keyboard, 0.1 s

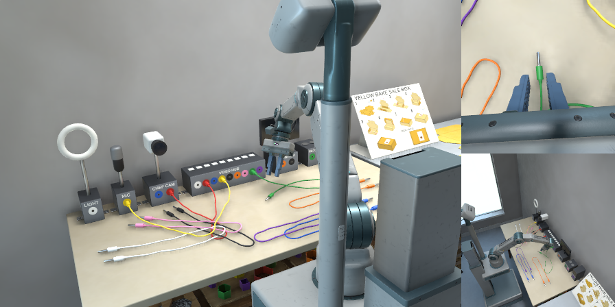R 120 610 1397, -27 87 -41, -84 0 54, 23. Base. Camera 703, -2 35 94, 100 6 0

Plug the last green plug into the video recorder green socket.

> a1 f8 s1
